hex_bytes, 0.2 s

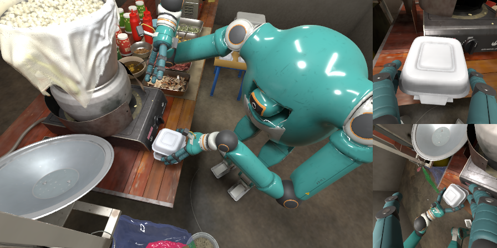R -84 384 455, -21 64 -74, -32 67 67, 126, tips 0 -75 145, 12 74 146, -12 75 147. L -30 649 363, -76 60 26, 32 0 95, 126, tips 0 75 146, 12 -74 146, -12 -75 146. Camera 736, 3 81 58, 100 -4 0

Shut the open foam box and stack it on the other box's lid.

80080080080080080000080080080080080080080080080081380178D800800800000800800800800800800800800800
